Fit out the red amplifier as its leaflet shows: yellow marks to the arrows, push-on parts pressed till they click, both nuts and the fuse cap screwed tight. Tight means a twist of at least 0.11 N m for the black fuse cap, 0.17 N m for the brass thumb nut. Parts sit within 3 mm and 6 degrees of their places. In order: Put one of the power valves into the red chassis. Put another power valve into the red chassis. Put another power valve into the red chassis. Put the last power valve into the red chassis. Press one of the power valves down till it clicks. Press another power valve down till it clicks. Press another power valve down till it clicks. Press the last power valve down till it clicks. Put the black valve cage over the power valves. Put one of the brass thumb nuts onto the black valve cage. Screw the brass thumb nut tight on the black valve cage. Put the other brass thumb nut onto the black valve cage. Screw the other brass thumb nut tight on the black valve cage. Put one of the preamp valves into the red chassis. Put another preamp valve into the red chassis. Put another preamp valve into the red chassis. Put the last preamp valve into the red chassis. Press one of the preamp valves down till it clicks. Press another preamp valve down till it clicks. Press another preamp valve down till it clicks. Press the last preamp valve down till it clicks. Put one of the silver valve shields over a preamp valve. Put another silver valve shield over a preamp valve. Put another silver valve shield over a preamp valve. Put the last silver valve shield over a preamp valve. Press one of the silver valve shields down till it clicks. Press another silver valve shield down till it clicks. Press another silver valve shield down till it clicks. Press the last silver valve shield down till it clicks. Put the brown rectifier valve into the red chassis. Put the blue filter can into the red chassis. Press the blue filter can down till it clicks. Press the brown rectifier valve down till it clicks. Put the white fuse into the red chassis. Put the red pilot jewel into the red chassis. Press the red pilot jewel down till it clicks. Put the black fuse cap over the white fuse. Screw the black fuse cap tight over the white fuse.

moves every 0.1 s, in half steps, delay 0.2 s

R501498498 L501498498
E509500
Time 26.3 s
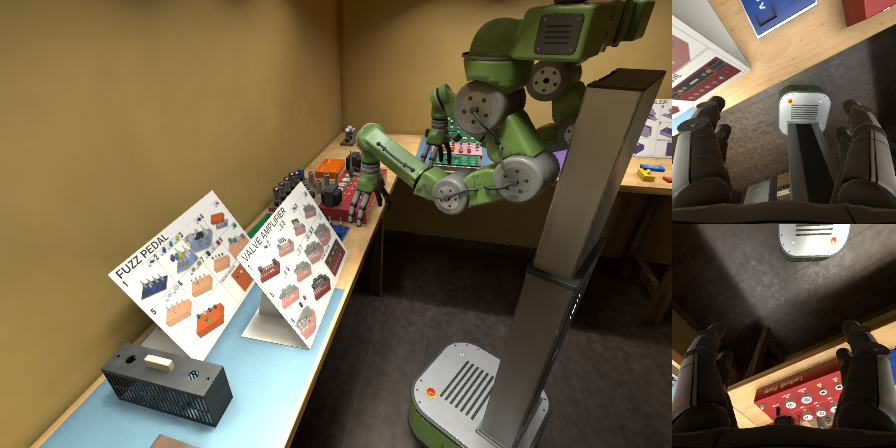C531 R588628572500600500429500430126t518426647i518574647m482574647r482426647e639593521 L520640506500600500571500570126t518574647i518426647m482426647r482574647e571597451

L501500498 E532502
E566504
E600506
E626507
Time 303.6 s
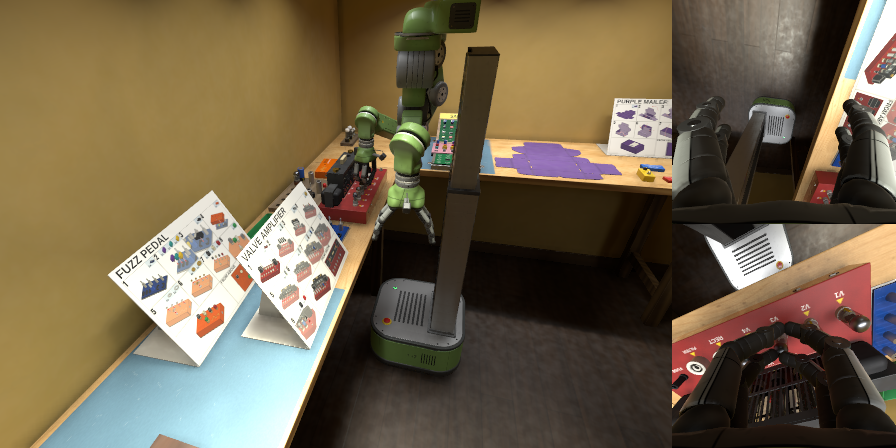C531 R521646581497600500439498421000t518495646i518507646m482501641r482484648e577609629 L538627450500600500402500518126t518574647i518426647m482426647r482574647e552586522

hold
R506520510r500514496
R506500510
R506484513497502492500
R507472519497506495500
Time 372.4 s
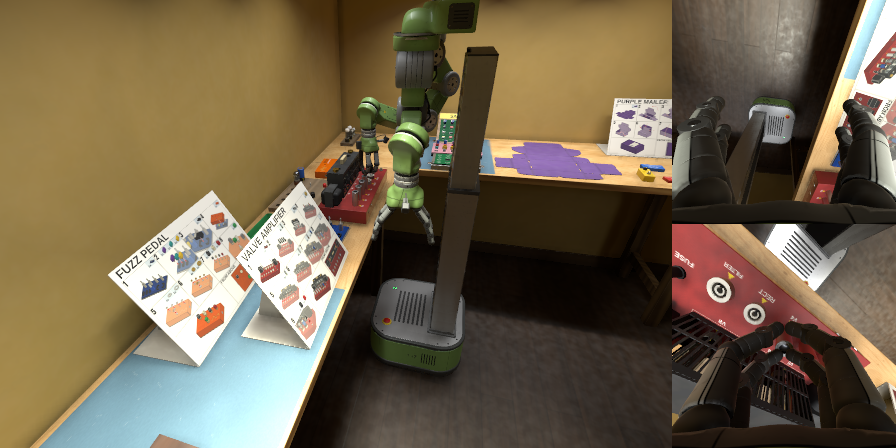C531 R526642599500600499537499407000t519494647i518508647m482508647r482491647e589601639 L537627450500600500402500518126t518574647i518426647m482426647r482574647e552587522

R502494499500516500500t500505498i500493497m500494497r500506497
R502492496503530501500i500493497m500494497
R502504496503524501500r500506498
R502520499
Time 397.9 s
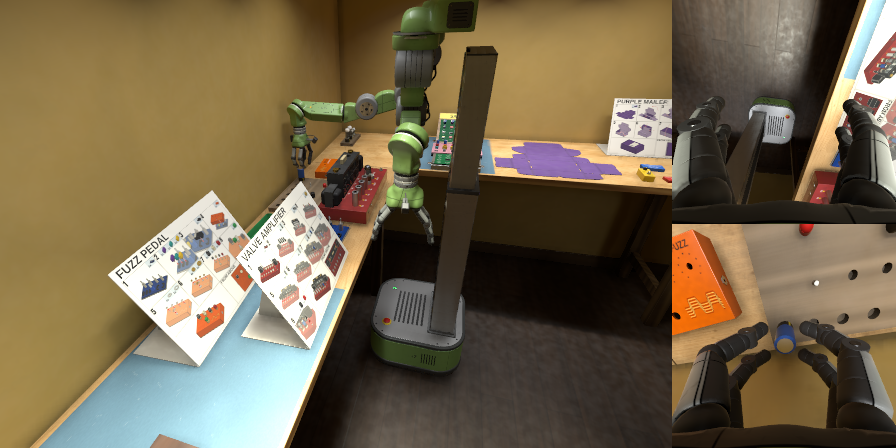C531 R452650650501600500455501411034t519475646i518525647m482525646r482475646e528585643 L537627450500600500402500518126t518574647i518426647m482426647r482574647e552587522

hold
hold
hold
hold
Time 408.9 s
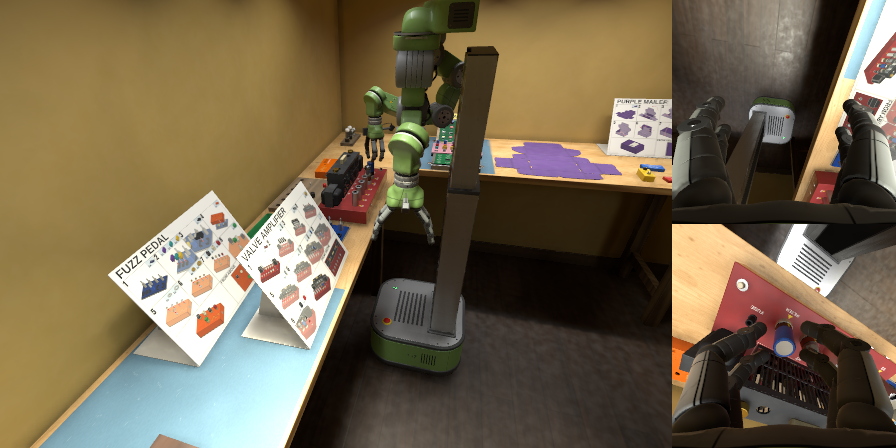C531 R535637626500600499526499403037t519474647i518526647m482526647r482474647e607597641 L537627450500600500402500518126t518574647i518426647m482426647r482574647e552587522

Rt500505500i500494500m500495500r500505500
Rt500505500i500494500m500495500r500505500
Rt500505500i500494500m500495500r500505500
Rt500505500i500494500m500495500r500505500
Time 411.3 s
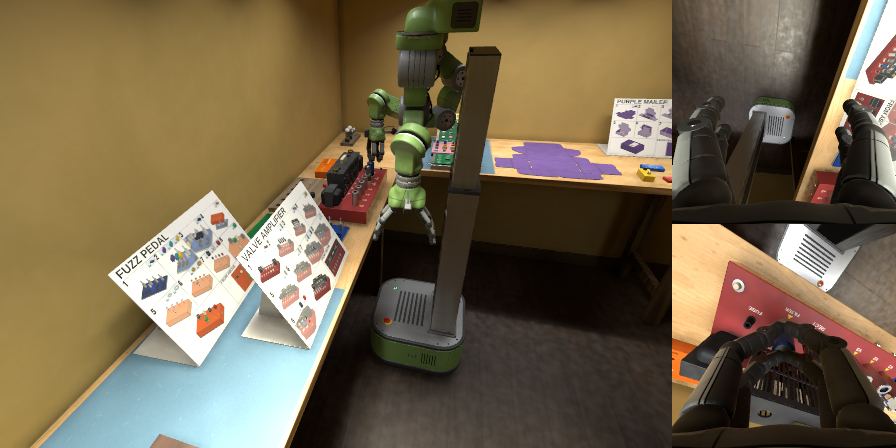C531 R534639626495600499522501402000t519494647i518506647m482506645r482493645e608601642 L538627450500600500402500519126t518574647i518426647m482426647r482574647e552587522

Rt500497500i500503500
Rm500503501r500496501
R502504503m500504502
Rt500501500r500495502
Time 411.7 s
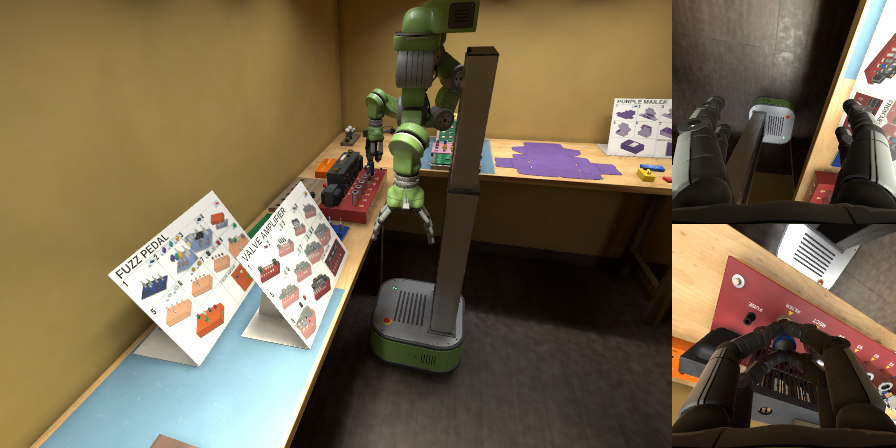C531 R534639626495600499522501402001t519491647i518508647m482506646r482494646e608601642 L537627450500600500402500518126t518574647i518426647m482426647r482574647e552587522

R501502502t500501500m500504502
R501494502501498497500i500499500
R501482502502498492500m500504502
R502476499501496490500t500501500m500501501r500499501
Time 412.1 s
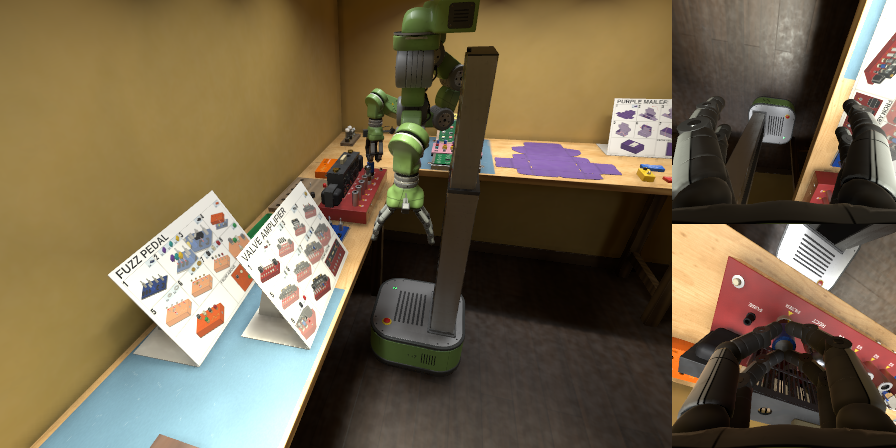C531 R534639625496600500522500402002t519491646i518509647m482507646r482492646e607601642 L537627450500600500402500518126t518574647i518426647m482426647r482574647e552587522

R503480493500492496500m500499500r500502500
R504488495m500498499r500502499
R503494498500496500500r500502499
hold
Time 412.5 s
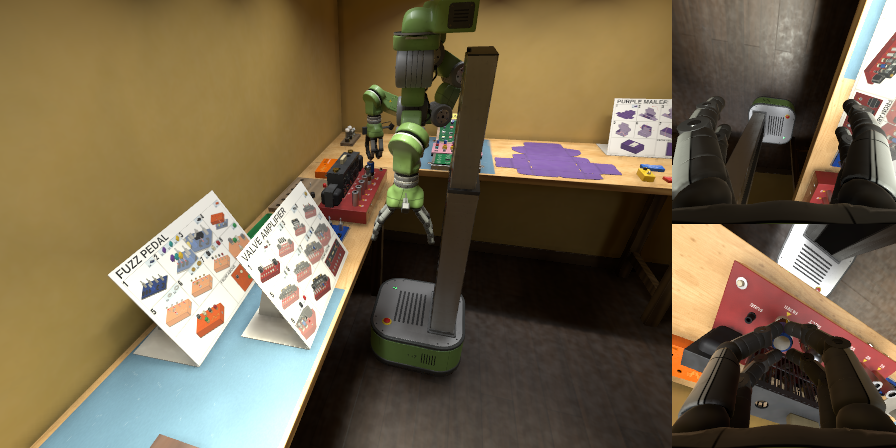C531 R534635625500600500526500403000t519492646i518508647m482510647r482490647e605597641 L537627450500600500402500518126t518574647i518426647m482426647r482574647e552587522

hold
hold
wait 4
R492494477500492500500
R485488450500486500500
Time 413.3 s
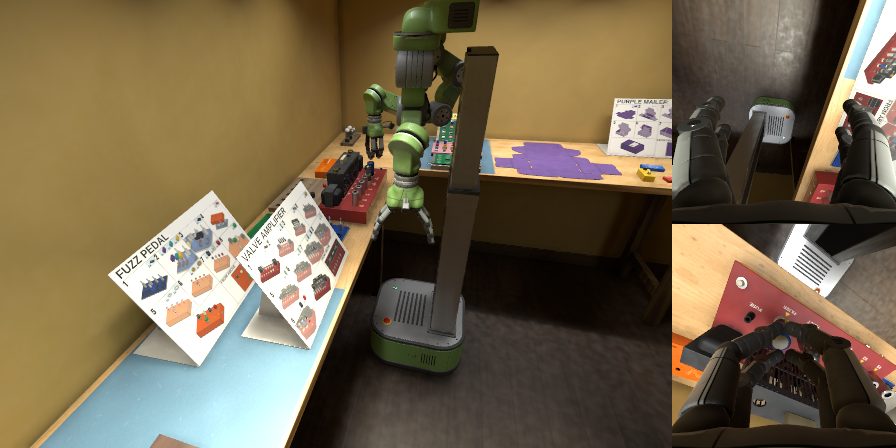C531 R534635624501600500527500404000t519492646i518508647m482508647r482492647e605596641 L537627450500600500402500518126t518574647i518426647m482426647r482574647e552587522

R480498444500484500500
R484512453498486501500
R492522472498490501500
R497526492
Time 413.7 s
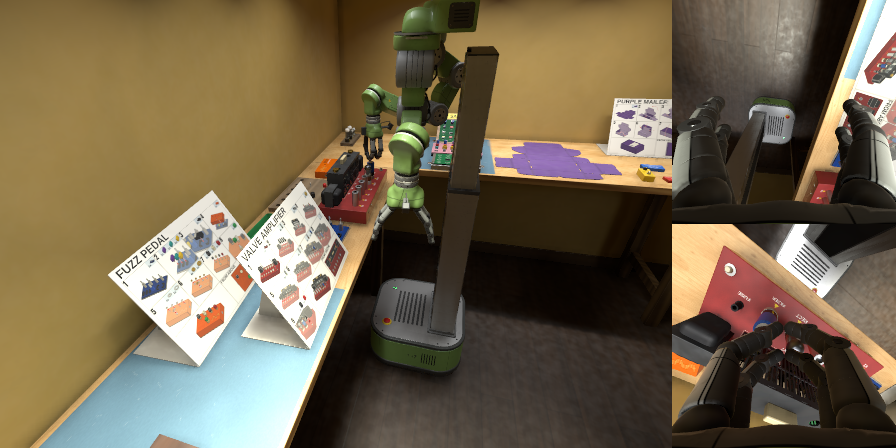C531 R532634616501600501534501406000t519492646i518508647m482508647r482492647e599596642 L537627450500600500402500518126t518574647i518426647m482426647r482574647e552587522

R502526503
R505526504
R507534503
R505540504
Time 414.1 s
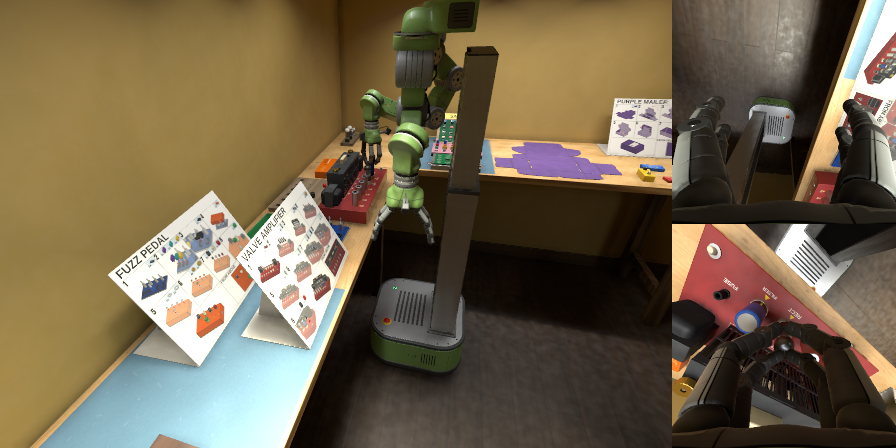C531 R530637613499600500538500408000t519492646i518508647m482509646r482492646e597599642 L537627450500600500402500518126t518574647i518426647m482426647r482574647e552587522

R503540505r500501502
Rm500500502r500501503
Rm500500503
Rr500501504
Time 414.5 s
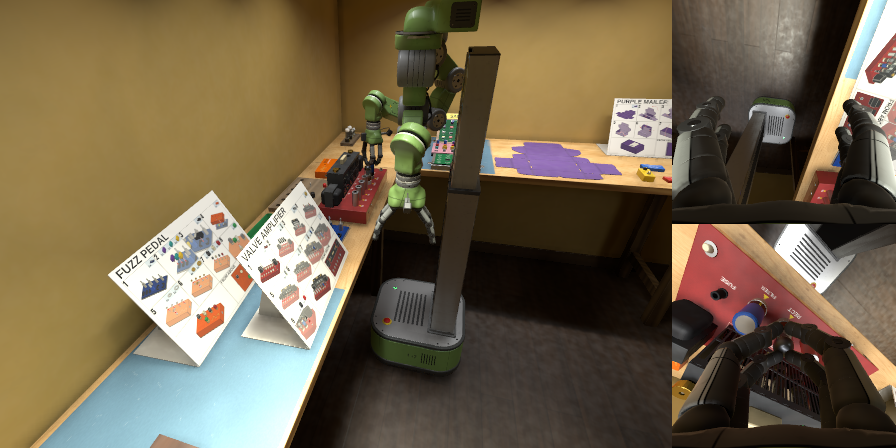C531 R530638612496600499538501408000t519492646i518508647m482508645r482491644e598601642 L538627450499600500402499519126t518574647i518426647m482426647r482574647e552587522

R503534505m500499504r500502504
R503516505r500502504
R503496505r500501504
R502484503m500500502r500501503
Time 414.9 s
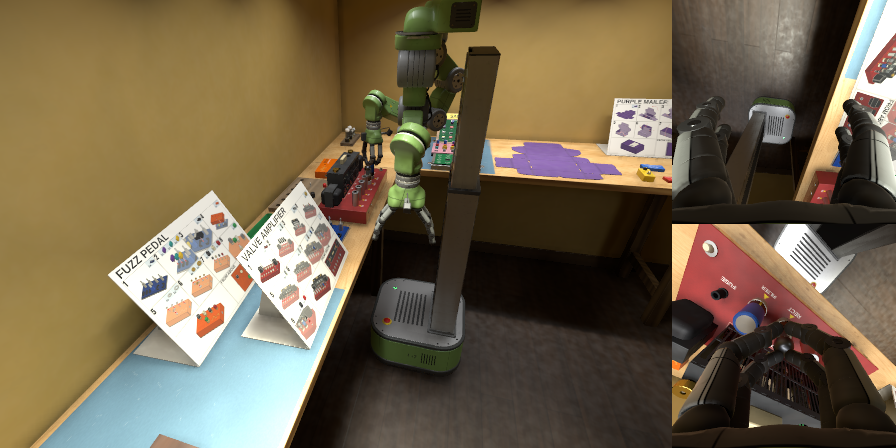C531 R530638613496600499538501408000t519492646i518508647m482508645r482491645e598601642 L538627450499600500402499519126t518574647i518426647m482426647r482574647e552587522

R502476503
R504478502m500500499r500500499
Rm500500498r500500497
hold
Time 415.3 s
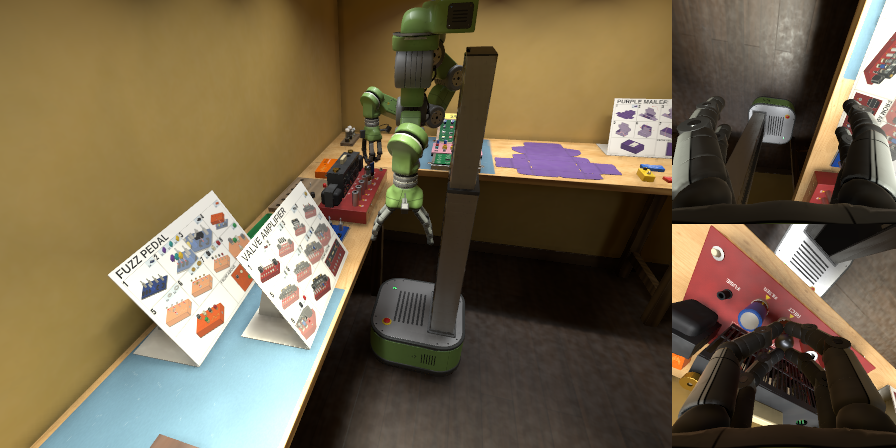C531 R530634613500600500538500408000t519492646i518508647m482508649r482492649e597598642 L537627450500600500402500518126t518574647i518426647m482426647r482574647e552587522

hold
hold
hold
hold
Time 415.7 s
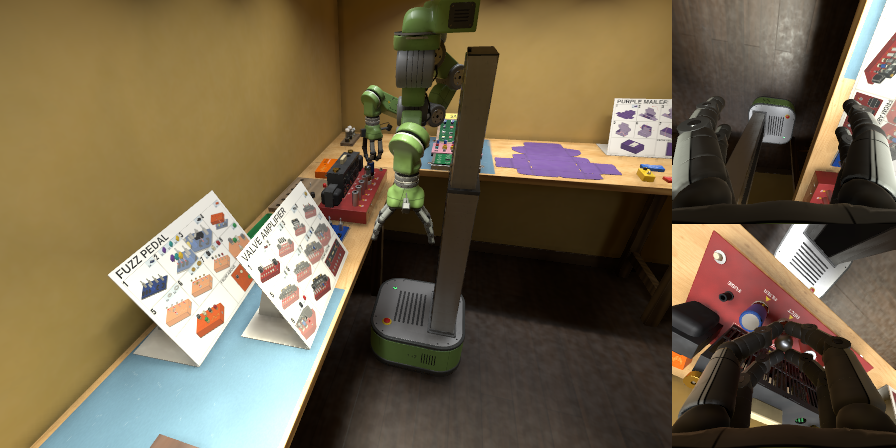C531 R531633613500600500538500408000t519492646i518508647m482508647r482492647e597597642 L537627450500600500402500518126t518574647i518426647m482426647r482574647e552587522

hold
hold
R492486505t500494500i500505500m500506500r500494500
R476472511498500501500t500493500i500507500m500507500r500493500
R448462519497502502500i500506500
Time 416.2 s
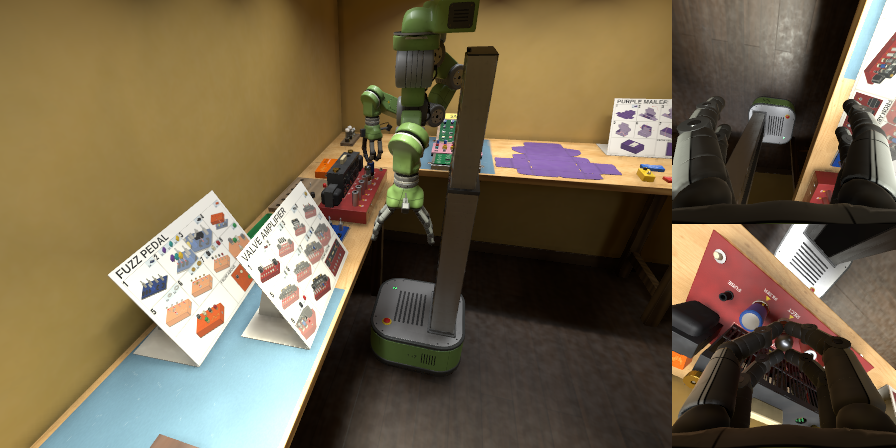C531 R531634613500600500538500408000t519492646i518508647m482508647r482492646e597597642 L537627450500600500402500518126t518574647i518426647m482426647r482574647e552587522

R424458525495502503500
R402460532492502503500
R389470538492502503500
R383492540496504500500
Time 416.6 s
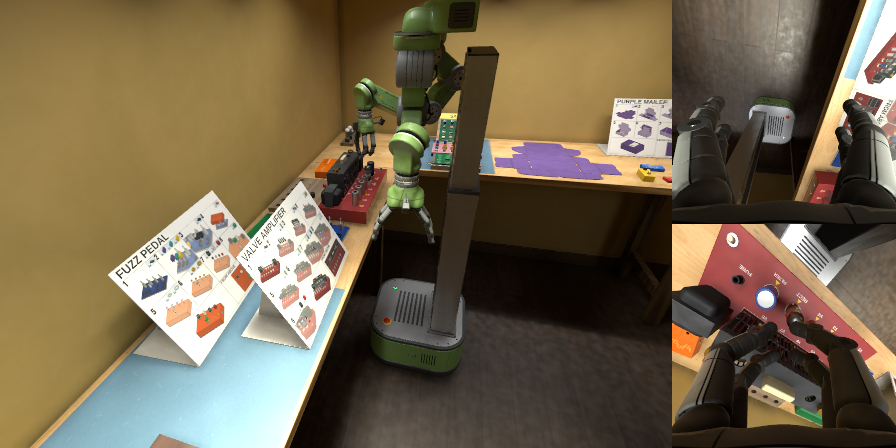C531 R521626616499600498538498407013t519485646i518514647m482514647r482486646e590592638 L537627450500600500402500518126t518574647i518426647m482426647r482574647e552587522

R386516540501504497500
R389540538503504498500e401498497
R397558535504502500500e413500501
R407576529504500502500
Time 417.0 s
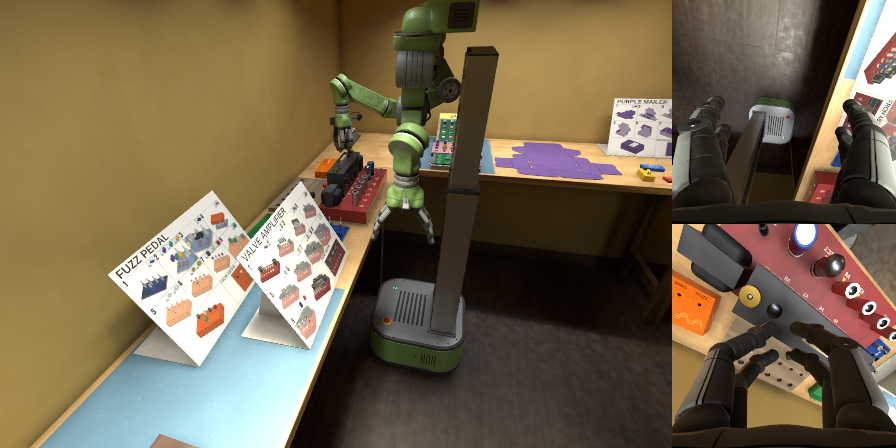C531 R497624623501600494535495407014t519485646i518515647m482515647r482485646e568588635 L537627450500600500402500518126t518574647i518426647m482426647r482574647e552587522

R417590527505498504500
R425596524
R433600522504498507500
R447588517
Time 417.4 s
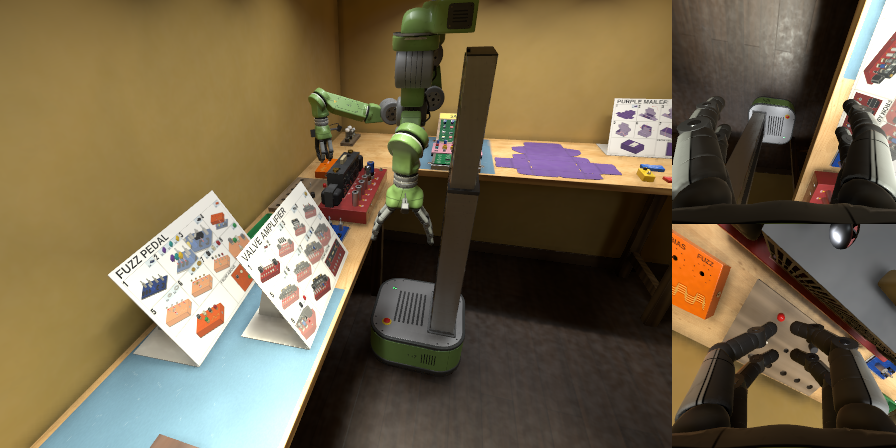C531 R479637629503600497535496406014t519485646i518515647m482515647r482485646e551591635 L537627450500600500402500518126t518574647i518426647m482426647r482574647e552587522

R464574514
R481550507500500504500
R494532502
R500516500
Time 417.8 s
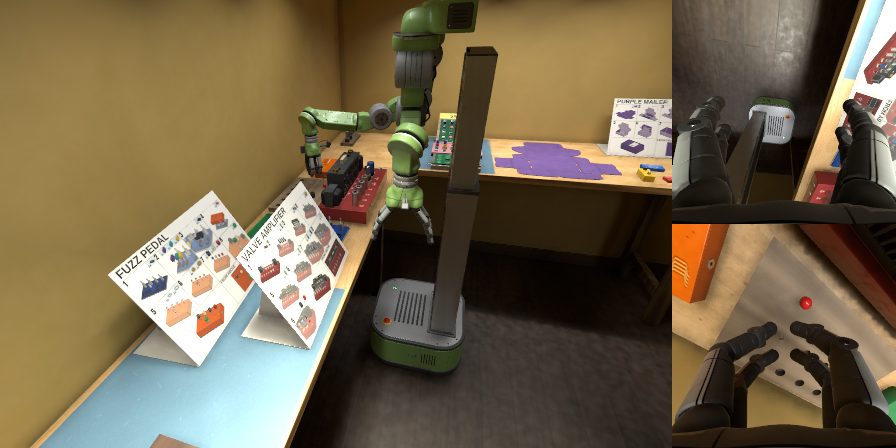C531 R465657634501600499536499407014t519485646i518515647m482515647r482485646e541595636 L537627450500600500402500518126t518574647i518426647m482426647r482574647e552587522

hold
R503502501
hold
hold
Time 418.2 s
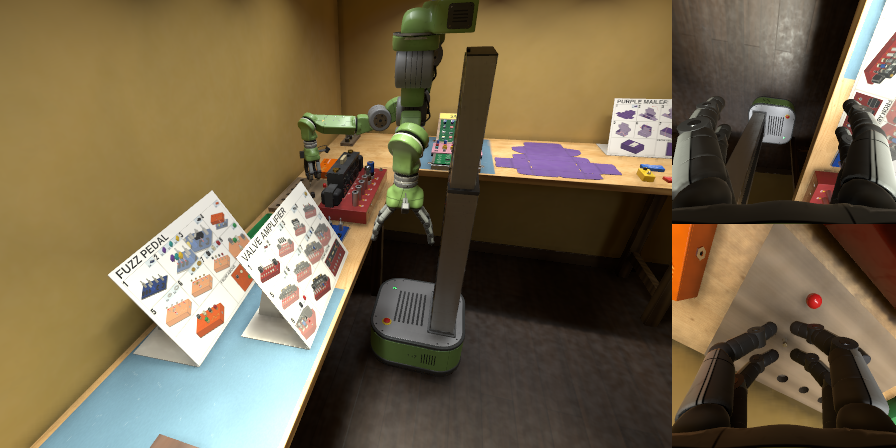C531 R464662634500600500536500407014t519485646i518515647m482515647r482485646e541596636 L537627450500600500402500518126t518574647i518426647m482426647r482574647e552587522

hold
hold
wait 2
R504498502
hold
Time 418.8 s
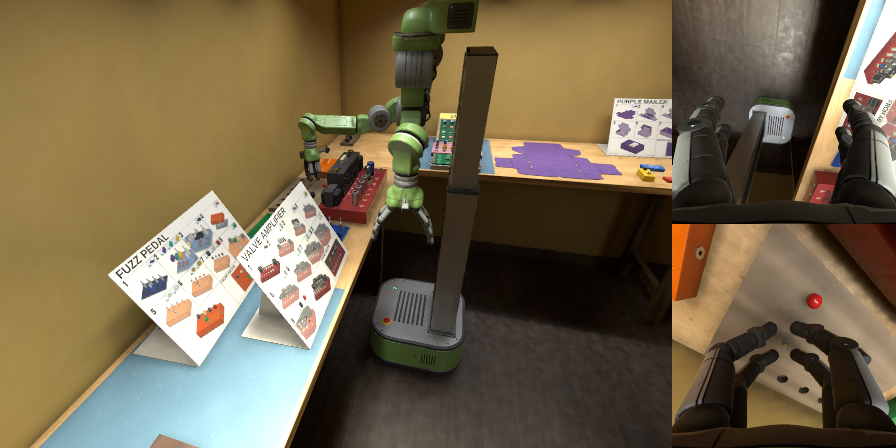C531 R464662634500600500536500407014t519485646i518515647m482515647r482485646e541597636 L537627450500600500402500518126t518574647i518426647m482426647r482574647e552587522

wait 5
R504510500
R504520500500498500500
R504526500
R503524501
R503514501
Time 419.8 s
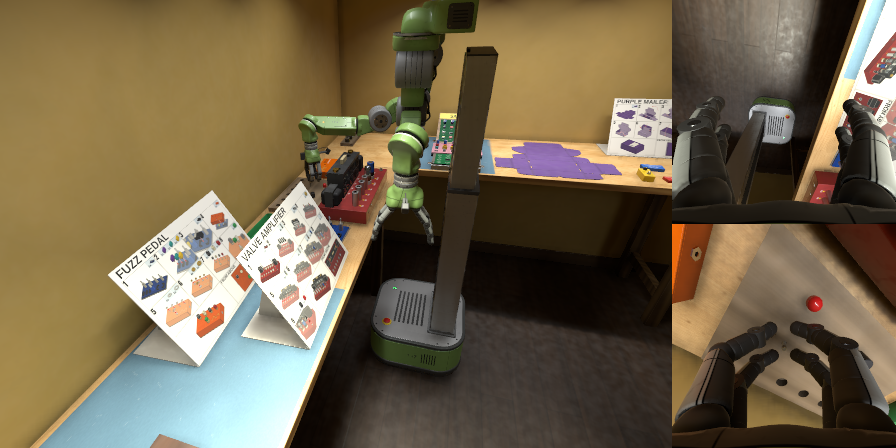C531 R464664634500600500537500407014t519485646i518515647m482515647r482485646e541597636 L537627450500600500402500518126t518574647i518426647m482426647r482574647e552587522

hold
hold
Rt500502500i500497500m500497500r500503500
Rt500504500i500495500m500495500r500505500
Rt500504500m500495500
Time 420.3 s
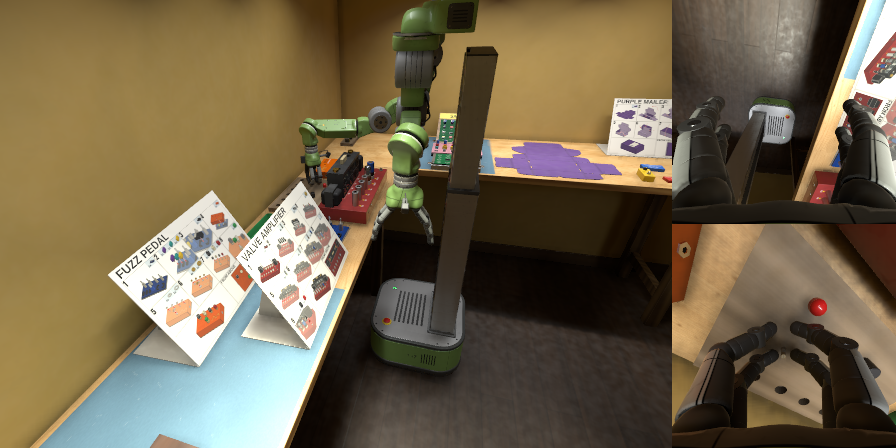C531 R464668634500600500537500407014t519485646i518515647m482515647r482485646e541598636 L537627450500600500402500518126t518574647i518426647m482426647r482574647e552587522

Rt500504500i500495500m500494500r500505500
Rt500504500i500495500m500494500r500505500
Rt500504500i500495500m500499499r500501500
Rt500504500i500495500m500500499r500500499
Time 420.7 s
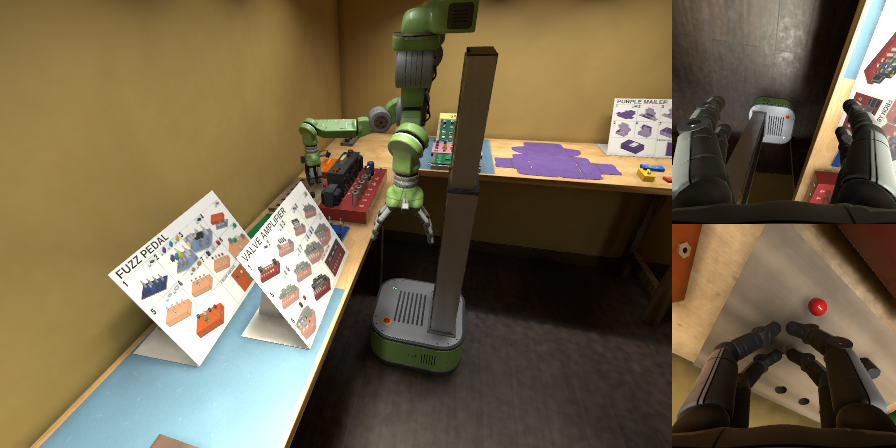C531 R464668634500600500537500407005t519489646i518510647m482510647r482490647e541598636 L537627450500600500402500518126t518574647i518426647m482426647r482574647e552587522

Rt500501500i500498499m500495498r500504498
Rt500503498i500494496m500489496r500510496
R501496502i500495497m500491497r500508497
R501492502t500502499i500496498r500507498
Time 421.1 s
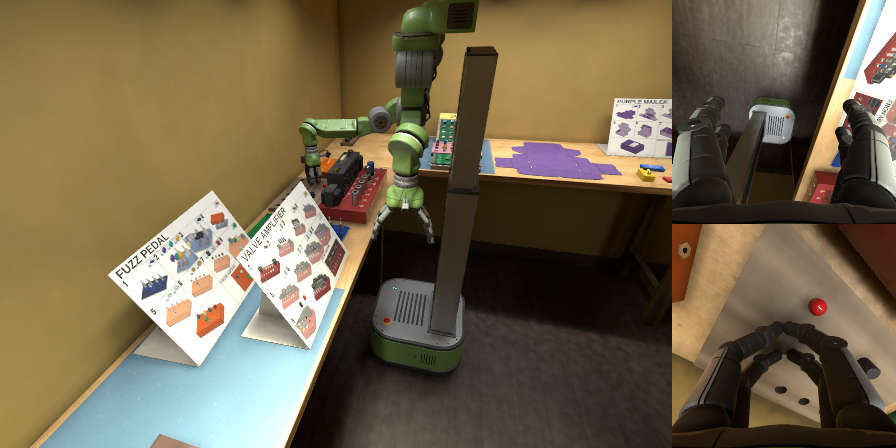C531 R464668634500600500537500407000t519493647i518506647m482509647r482490647e541598636 L537627450500600500402500518126t518574647i518426647m482426647r482574647e552587522

Rt500502499
R504496502
hold
hold
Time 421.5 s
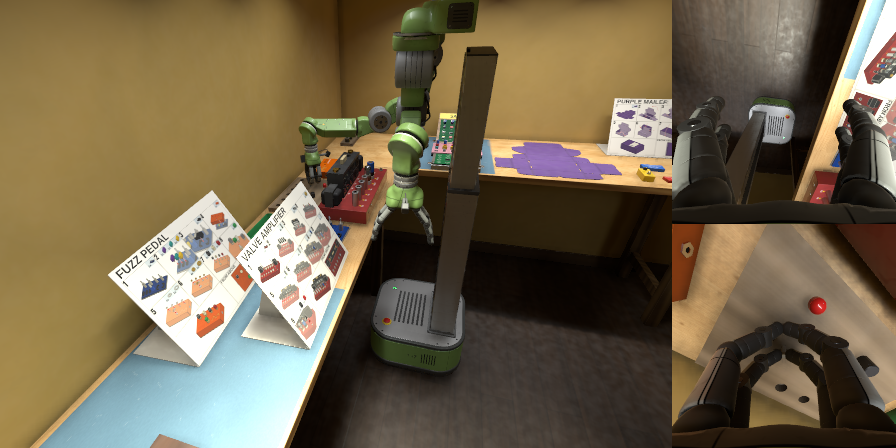C531 R464667634500600500537500407000t519493646i518506646m482508647r482490647e541598636 L537627450500600500402500518126t518574647i518426647m482426647r482574647e552587522

R503498501
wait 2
R503482501
R507464503
R519442504500502500500
R537430509502506499500
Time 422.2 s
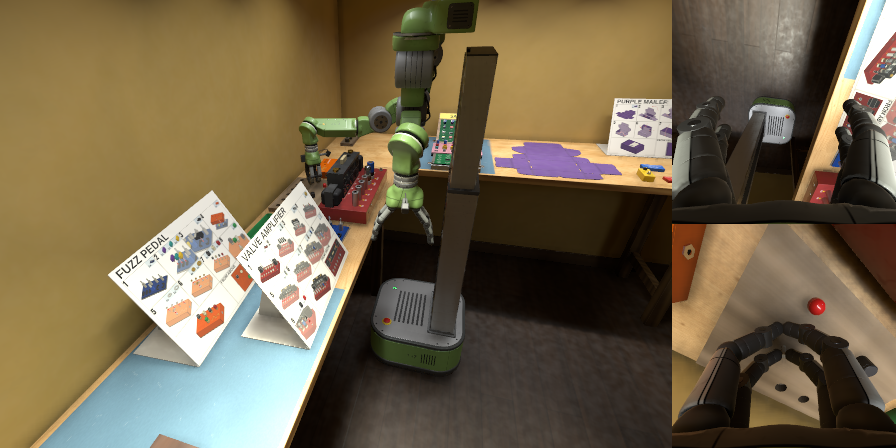C531 R464665634500600500537500407000t519493646i518506646m482508647r482490647e541598636 L537627450500600500402500518126t518574647i518426647m482426647r482574647e552587522

R559414514502508499500
R578404518499510498500
R590400521499514498500
R591404523501516497500
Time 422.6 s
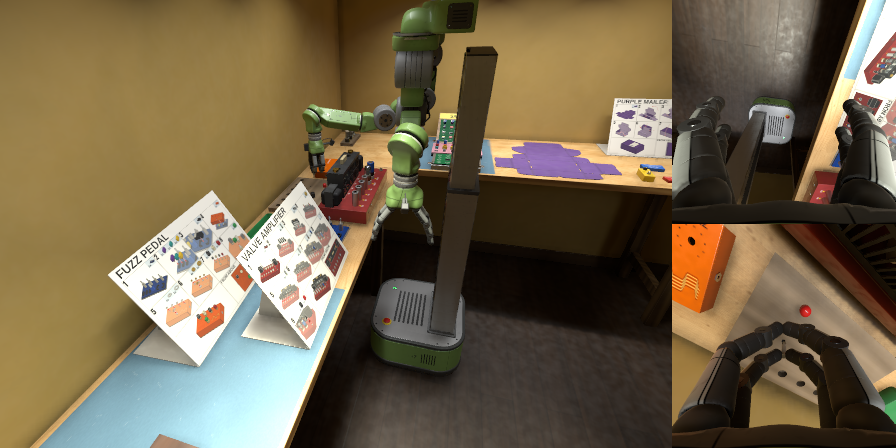C531 R471651636500600501534501406000t519493646i518506646m482508647r482490647e548596636 L537627450500600500402500518126t518574647i518426647m482426647r482574647e552587522

R596410524502518499500
R603422524501518502500
R614446522501514502500
R620472516503506501500
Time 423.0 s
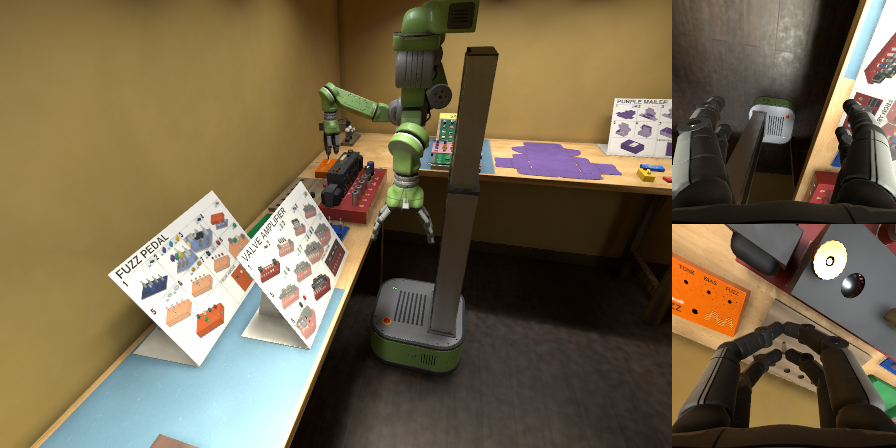C531 R490631640499600500523501403000t519493646i518506646m482508647r482490647e564591638 L537627450500600500402500518126t518574647i518426647m482426647r482574647e552587522

R624506508501490497500
R623534502498476494500
R609562496497472492500
R592578495498474494500
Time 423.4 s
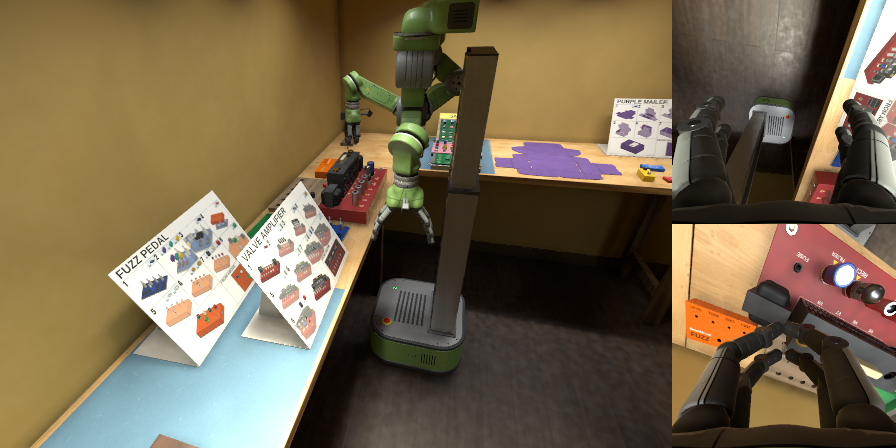C531 R510624643496600502518502402000t519493646i518506646m482508647r482490647e588589637 L537627450500600500402500518126t518574647i518426647m482426647r482574647e552587522

R564578497500484496500
R539568498
R519546500
R508528502
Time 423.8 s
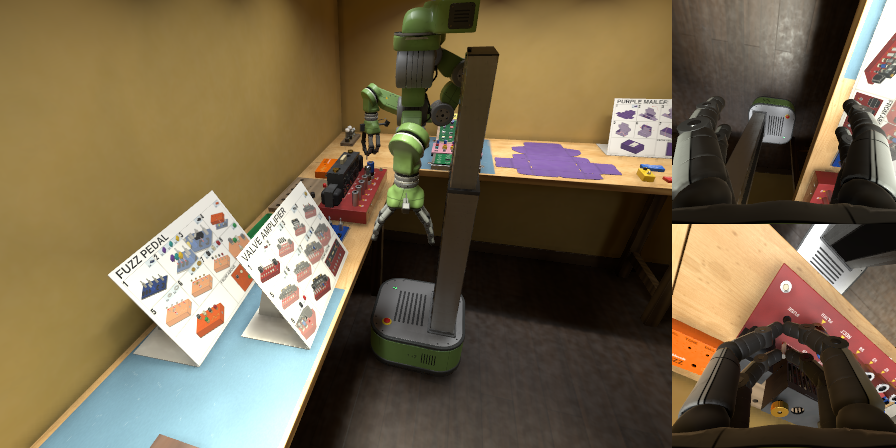C531 R533638642499600500537500407000t519493646i518506646m482508647r482490647e608595635 L537627450500600500402500518126t518574647i518426647m482426647r482574647e552587522

hold
R501504502
hold
hold
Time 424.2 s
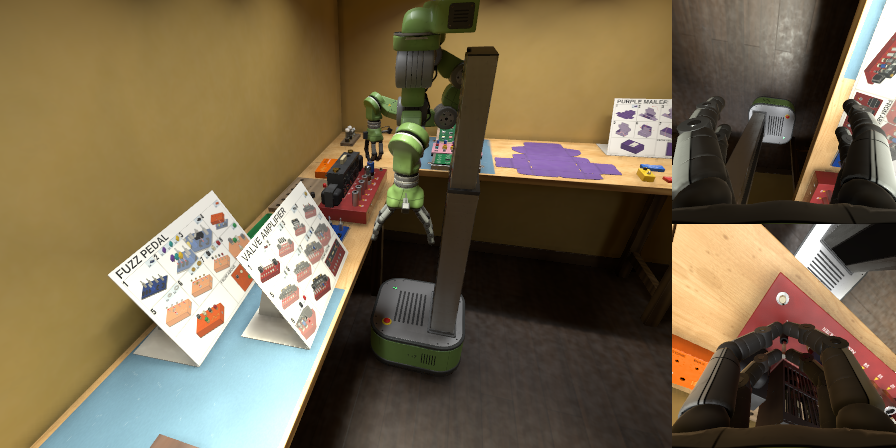C531 R535645642500600500537500407000t519493646i518506646m482508647r482490647e611597634 L537627450500600500402500518126t518574647i518426647m482426647r482574647e552587522

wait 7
R498502501
hold
hold
hold
R501502502
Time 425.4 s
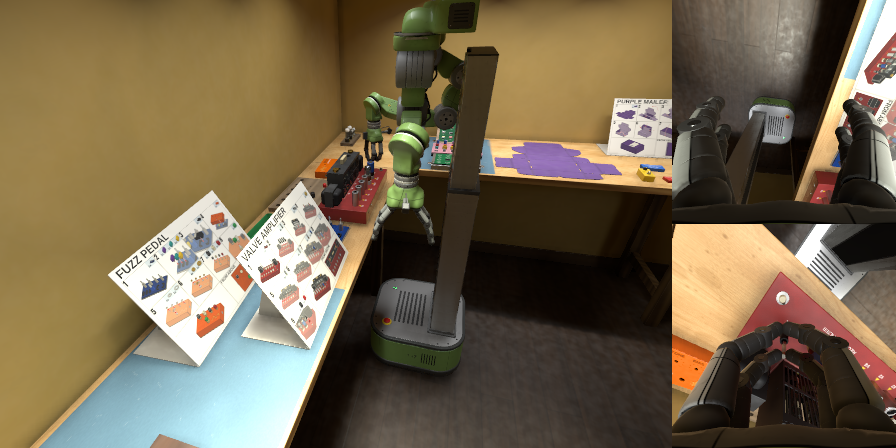C531 R535646642500600500537500407000t519493646i518506646m482508647r482490647e610597634 L537627450500600500402500518126t518574647i518426647m482426647r482574647e552587522

R501504502
R501504502
R501504502
R501504502
R501504502
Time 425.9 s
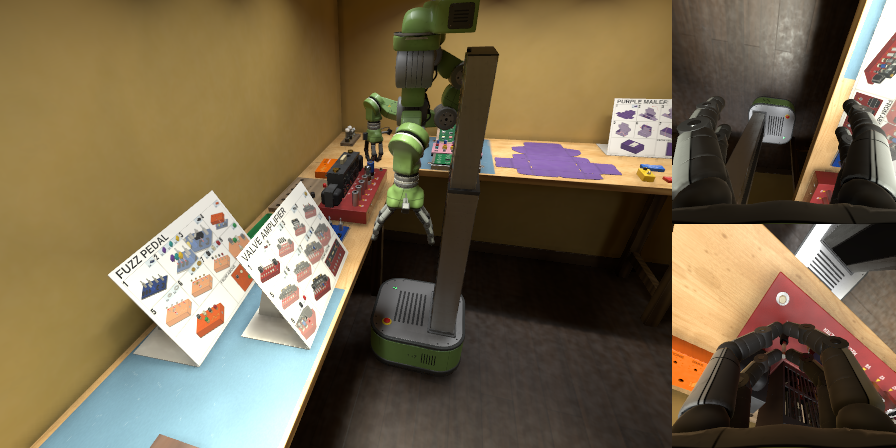C531 R535646642500600500537500407000t519493646i518506646m482508647r482490647e610598634 L537627450500600500402500518126t518574647i518426647m482426647r482574647e552587522

R501504502
hold
hold
hold
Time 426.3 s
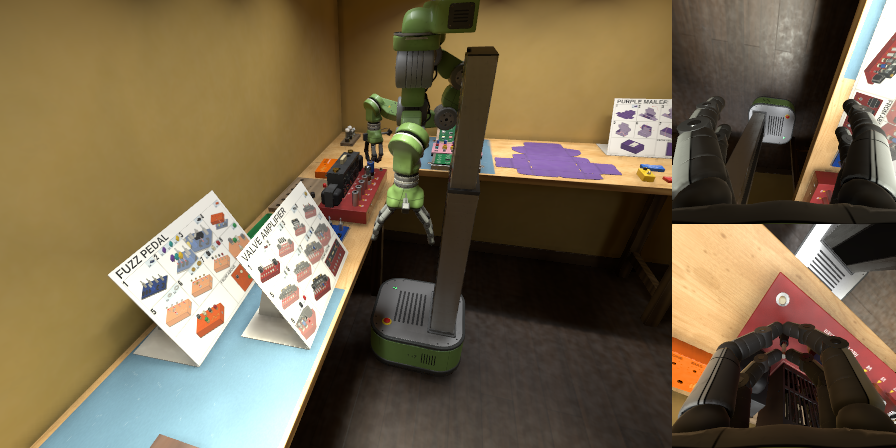C531 R535647642500600500537500407000t519493646i518506646m482508647r482490647e611598634 L537627450500600500402500518126t518574647i518426647m482426647r482574647e552587522

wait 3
R501504502
R501508502
R501514502
R500516500
R501516502
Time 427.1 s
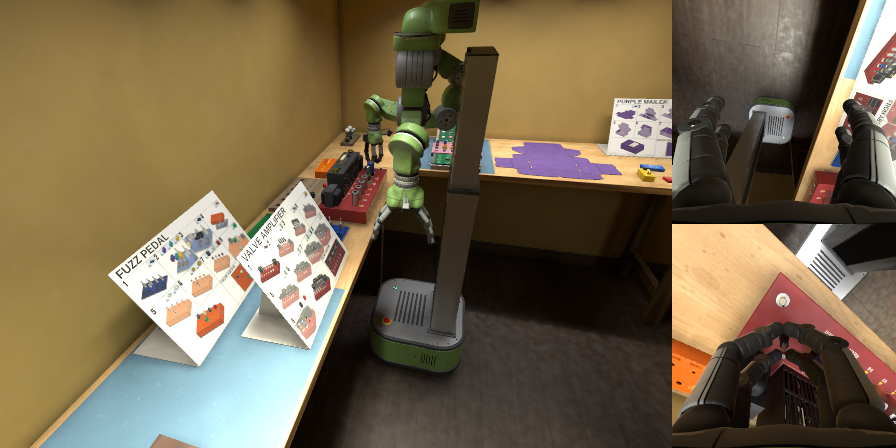C531 R535648642500600500537500407000t519493646i518506646m482508647r482490647e611598634 L537627450500600500402500518126t518574647i518426647m482426647r482574647e552587522

R499512503
hold
hold
hold
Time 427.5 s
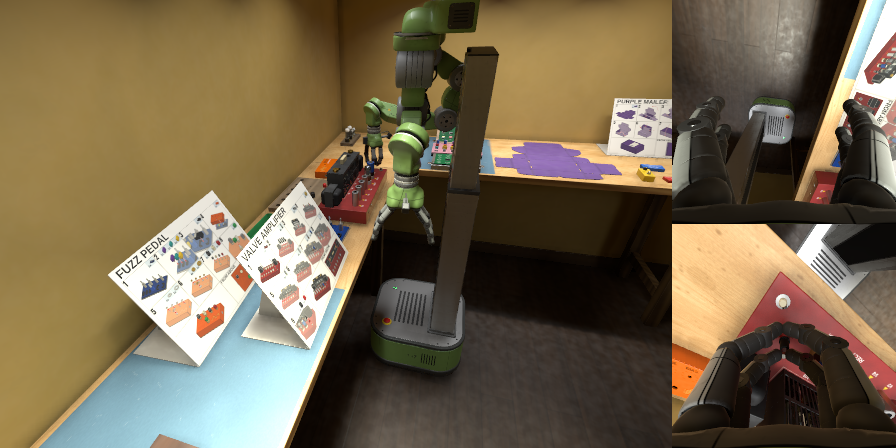C531 R535651642500600500537500407000t519493646i518506646m482508647r482490647e611600634 L537627450500600500402500518126t518574647i518426647m482426647r482574647e552587522

R501500502t500501500i500498499m500494498r500506498
Rt500498500i500502500m500499499r500502499
Rt500494500i500507500m500505499r500497499e494518502
Rt500493501i500509501m500506500r500495500
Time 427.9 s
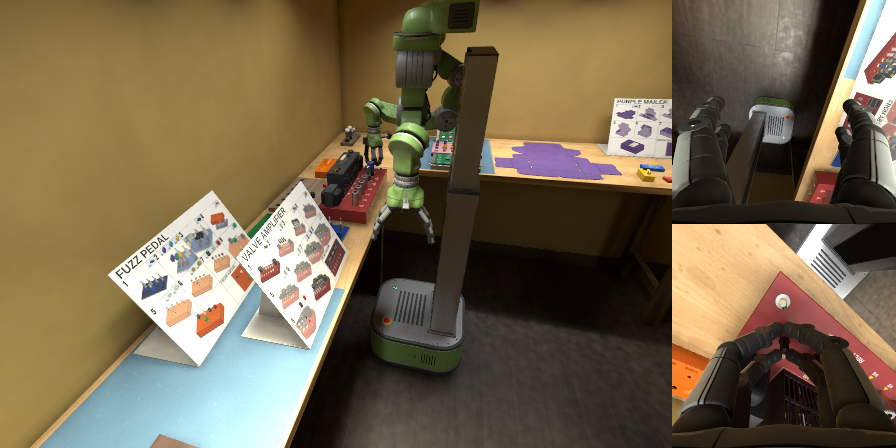C531 R535651642500600500537500407000t519493646i518506646m482508647r482490647e611600634 L537627450500600500402500518126t518574647i518426647m482426647r482574647e552587522

Rt500494501m500506500r500495500
Rt500497500
Rm500502500
hold
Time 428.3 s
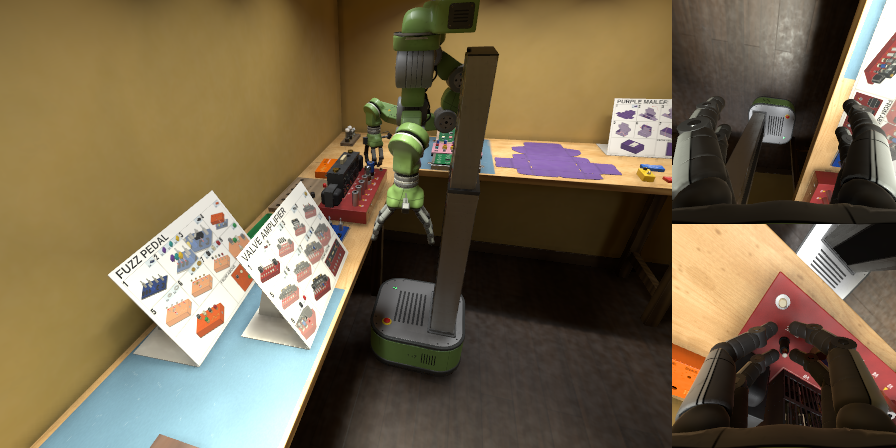C531 R535651642500600500537500407013t519485647i518514647m482514647r482486647e611601634 L537627450500600500402500518126t518574647i518426647m482426647r482574647e552587522

hold
Re496508500
hold
hold
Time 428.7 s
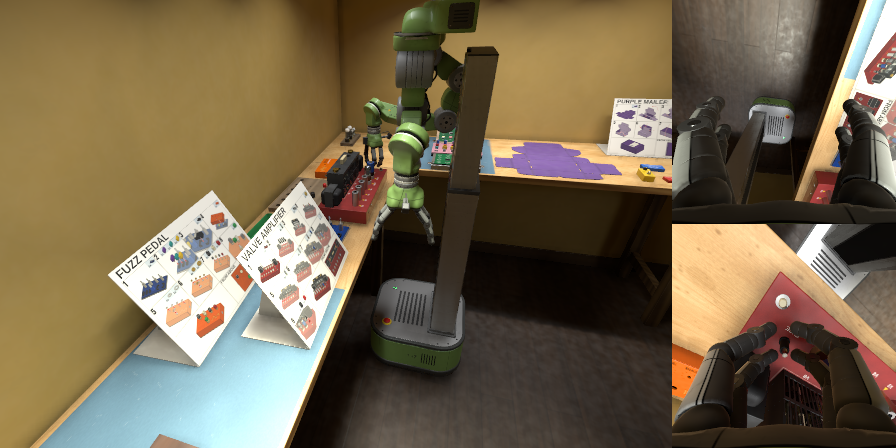C531 R535651642500600500537500407014t519485646i518515647m482515647r482485647e611601634 L537627450500600500402500518126t518574647i518426647m482426647r482574647e552587522

hold
R500484500
R497462499500498500500
R484434498501492502500
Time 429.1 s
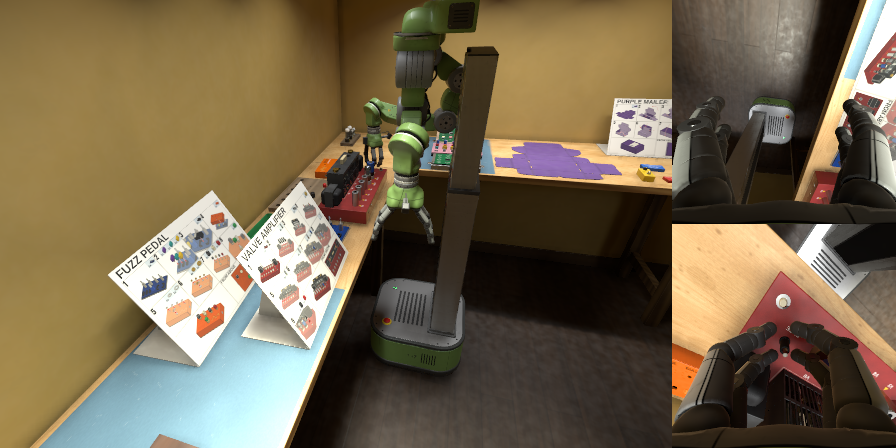C531 R535651642500600500537500407014t519485646i518515647m482515647r482485647e611601634 L537627450500600500402500518126t518574647i518426647m482426647r482574647e552587522

R465414497500486504500
R436408496499472506500
R411416498499458503500
R394436497500446500500e383462511
